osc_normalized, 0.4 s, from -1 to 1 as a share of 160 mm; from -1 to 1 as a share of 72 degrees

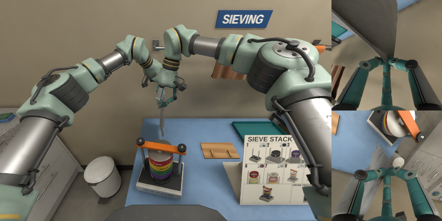R 545 17 1142, -9 21 -97, -2 98 21, 1, tips 0 -9 144, 7 4 143, -7 5 143. L 743 22 1166, 53 -40 -75, 10 90 -42, 0, tips 0 10 145, 5 -4 145, -5 -3 144. Base. Head 0 36. Camera 115 1 1422, 81 0 -59, 0 -100 0

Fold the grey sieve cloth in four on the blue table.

[-0.002, -0.223, -0.032, 0.000, 0.000, 0.000, 1.00, 0.000, 0.000, 0.000, 0.000, 0.000, 0.000, 0.000, 0.000, 0.000, 0.001, -0.238, -0.035, 0.000, 0.000, 0.000, 1.00, 0.000, 0.000, 0.000, 0.000, 0.000, 0.000, 0.000, 0.000, 0.000, 0.000, 0.000, 0.000, 0.000, 0.000]
